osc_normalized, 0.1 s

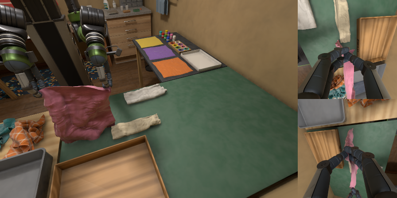R 629 82 303, 24 0 -97, -97 1 -24, 0, tips 0 -5 145, 12 0 146, -12 5 148. L 632 311 276, 24 -1 -97, 96 -17 23, 0, tips 0 0 143, 12 -5 147, -12 2 146. Base. Camera 1090 342 600, -68 21 -70, 33 94 -4

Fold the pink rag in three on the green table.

[-0.021, -0.003, -0.020, 0.000, 0.000, 0.000, 1.00, 0.000, 0.000, 0.000, 0.000, 0.000, 0.000, 0.000, 0.000, 0.000, -0.019, 0.000, -0.018, -0.002, -0.006, 0.000, 1.00, 0.000, 0.000, 0.000, 0.000, 0.000, 0.000, 0.000, 0.000, 0.000, 0.000, 0.000, 0.000]
